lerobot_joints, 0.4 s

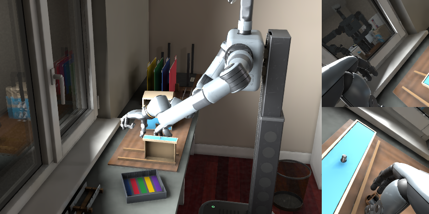R joints 32 -1 -75 81 8 -90 95, 401 161 49, -25 7 -97, 94 -21 -26, 34, tips 17 20 123, 26 70 124, 6 72 124, -13 41 65. L joints -9 97 -29 110 -26 2 109, 509 358 212, 24 -10 -97, -91 33 -26, 71, tips 17 -3 124, 28 -90 125, 6 -91 125, -13 -40 66. Torso joints 721. Base. Camera 99 1905 967, 17 -91 -37, -98 -18 1
{"right_j1.pos": 32.0, "right_j2.pos": -1.3, "right_j3.pos": -74.8, "right_j4.pos": 80.8, "right_j5.pos": 7.6, "right_j6.pos": -89.7, "right_j7.pos": 95.4, "right_grip.pos": 36, "right_thumb_x.pos": 17.2, "right_thumb_y.pos": 20.3, "right_thumb_z.pos": 123.5, "right_index_x.pos": 25.6, "right_index_y.pos": 69.6, "right_index_z.pos": 124.4, "right_middle_x.pos": 5.6, "right_middle_y.pos": 72.4, "right_middle_z.pos": 124.4, "right_ring_x.pos": -13.2, "right_ring_y.pos": 40.6, "right_ring_z.pos": 65.0, "left_j1.pos": -8.8, "left_j2.pos": 96.8, "left_j3.pos": -28.9, "left_j4.pos": 109.8, "left_j5.pos": -26.0, "left_j6.pos": 2.3, "left_j7.pos": 108.5, "left_grip.pos": 74, "left_thumb_x.pos": 16.8, "left_thumb_y.pos": -3.1, "left_thumb_z.pos": 123.6, "left_index_x.pos": 27.6, "left_index_y.pos": -90.5, "left_index_z.pos": 124.8, "left_middle_x.pos": 5.6, "left_middle_y.pos": -90.8, "left_middle_z.pos": 124.6, "left_ring_x.pos": -13.1, "left_ring_y.pos": -40.0, "left_ring_z.pos": 66.5, "t1.pos": 720.8, "forward.pos": 0.0, "left.pos": 0.0, "turn_left.pos": 0.0}

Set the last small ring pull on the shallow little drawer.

{"right_j1.pos": 31.7, "right_j2.pos": -0.7, "right_j3.pos": -74.8, "right_j4.pos": 81.6, "right_j5.pos": 7.4, "right_j6.pos": -89.8, "right_j7.pos": 95.3, "right_grip.pos": 34, "right_thumb_x.pos": 17.1, "right_thumb_y.pos": 21.6, "right_thumb_z.pos": 123.5, "right_index_x.pos": 25.3, "right_index_y.pos": 70.8, "right_index_z.pos": 124.4, "right_middle_x.pos": 5.6, "right_middle_y.pos": 72.1, "right_middle_z.pos": 124.3, "right_ring_x.pos": -13.2, "right_ring_y.pos": 40.6, "right_ring_z.pos": 66.4, "left_j1.pos": -8.8, "left_j2.pos": 96.8, "left_j3.pos": -28.9, "left_j4.pos": 109.8, "left_j5.pos": -26.0, "left_j6.pos": 2.2, "left_j7.pos": 108.5, "left_grip.pos": 74, "left_thumb_x.pos": 16.9, "left_thumb_y.pos": -3.0, "left_thumb_z.pos": 123.6, "left_index_x.pos": 28.0, "left_index_y.pos": -90.3, "left_index_z.pos": 124.8, "left_middle_x.pos": 5.6, "left_middle_y.pos": -91.5, "left_middle_z.pos": 124.6, "left_ring_x.pos": -13.2, "left_ring_y.pos": -40.2, "left_ring_z.pos": 66.0, "t1.pos": 720.8, "forward.pos": 0.0, "left.pos": 0.0, "turn_left.pos": 0.0}
